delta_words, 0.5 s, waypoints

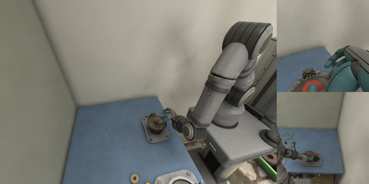R 104 490 437, -71 62 35, 45 1 89, 27, tips 19 12 90, 13 67 92, 6 36 62. Base. Camera 586, 0 60 80, 100 1 0

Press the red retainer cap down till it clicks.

R right 1 down 14 tipaway 0 open 1t491501500i500500500m500500500 B500500500
